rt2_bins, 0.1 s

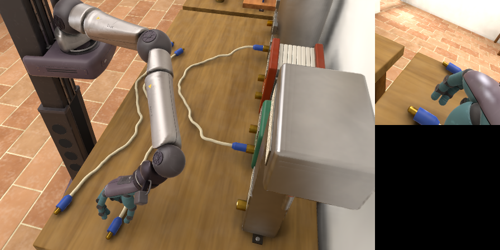R 315 -551 63, -13 -30 -94, -98 16 9, 44, tips 15 18 124, 24 76 125, 6 76 125, -10 40 66, -21 39 59. Base. Camera 544 -916 803, -7 70 -71, 99 10 0

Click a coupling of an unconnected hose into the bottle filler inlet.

0 128 128 127 127 129 127 139 128 128 128 128 128 128 128 128 128 128 128 128 128 128 128 128 128 128
